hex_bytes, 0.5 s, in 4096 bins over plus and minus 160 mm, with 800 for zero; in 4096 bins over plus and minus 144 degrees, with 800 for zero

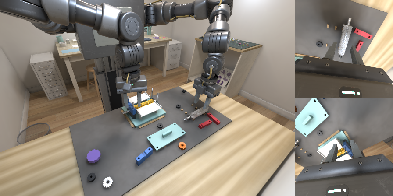R -55 355 437, 0 100 0, -98 0 -19, 40. L 269 412 515, 0 100 0, 54 0 -84, 44. Base. Camera 497, 1 59 80, 100 -1 0

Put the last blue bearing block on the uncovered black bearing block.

D116FC9537FC8039F2A24800800800800800800988800800800
